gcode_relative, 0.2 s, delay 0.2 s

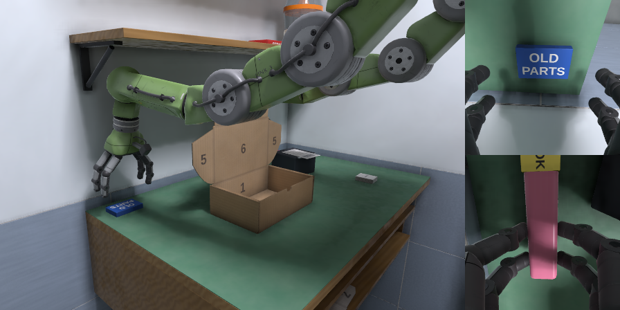R 677 -242 49, 7 -10 -99, -100 -2 -7, 24, tips 18 -19 146, 18 21 146, -18 21 146, -18 -19 146. L 698 270 76, 19 1 -98, -5 100 0, 110, tips 18 63 147, 18 -63 147, -18 -63 147, -18 63 147. Base. Camera -45 675 366, 65 -72 -26, -74 -67 1

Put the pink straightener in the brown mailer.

T1 G91 G1 X0.0 Y0.0 Z0.0 A0.0 B0.0 C0.0 S9.1
T2 G91 G1 X0.0 Y0.0 Z0.0 A0.0 B0.0 C0.0 S110.3
